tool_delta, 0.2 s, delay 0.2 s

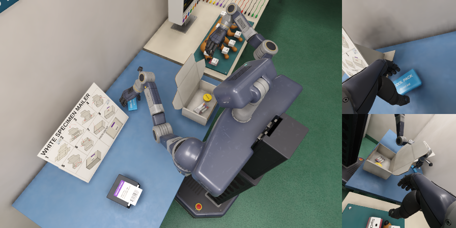R 270 944 960, -7 99 -8, -66 -10 -74, 71, tips 15 4 125, 21 89 125, 4 90 125, -13 89 122, -27 92 108. L -242 1084 693, 0 100 0, 98 0 19, 74, tips 15 -2 125, 21 -92 125, 4 -91 126, -12 -92 122, -27 -93 108. Base. Camera 1923, 0 88 48, 100 0 0

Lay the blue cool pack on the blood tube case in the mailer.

R500500500500500500499t500500500i500501501r500501500l500500500 L500500524500500500501i500501500m500500500r500500500l500500500 B500500500
